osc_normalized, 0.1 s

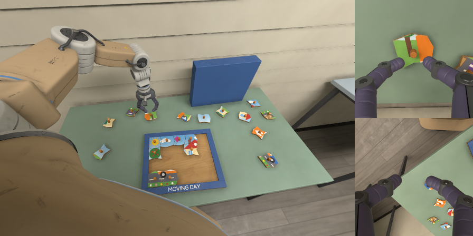R 320 -289 326, 0 0 -100, 0 100 0, 33, tips 0 -25 146, 0 25 146. L 436 435 59, 0 -1 -100, -65 76 0, 25, tips 0 21 146, 0 -21 147. Base. Head 31 52. Camera 85 40 628, 53 32 -78, 52 -85 0

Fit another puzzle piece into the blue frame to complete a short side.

[0.000, 0.000, 0.000, 0.000, 0.000, 0.000, 0.46, 0.000, 0.000, 0.000, 0.000, 0.000, 0.000, 0.003, -0.001, -0.055, 0.002, -0.003, 0.001, 0.77, 0.000, -0.011, 0.000, 0.000, 0.014, 0.000, 0.000, 0.000, 0.000, 0.000, 0.000]
